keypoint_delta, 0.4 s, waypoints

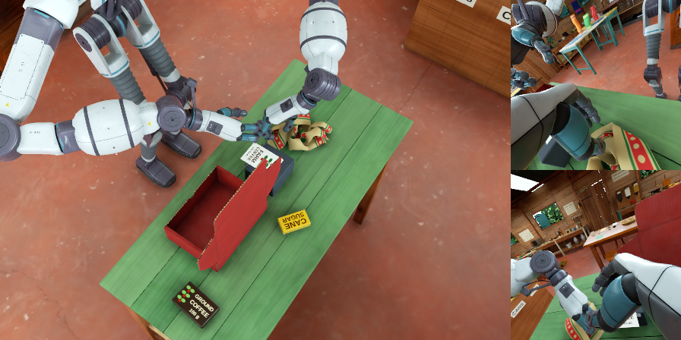R -10 1352 934, 58 57 58, 71 -1 -71, 41, tips 21 27 153, 30 88 155, 6 89 155. L 82 1503 998, -3 100 0, 95 3 30, 33, tips 21 -31 153, 30 -85 155, 6 -85 154. Base. Camera 1565, 0 87 49, 100 0 0

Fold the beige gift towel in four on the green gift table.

R501499500496501503502501497t500500500i500500500m500499500 L498541501505500503498501496t500500500 B500500500
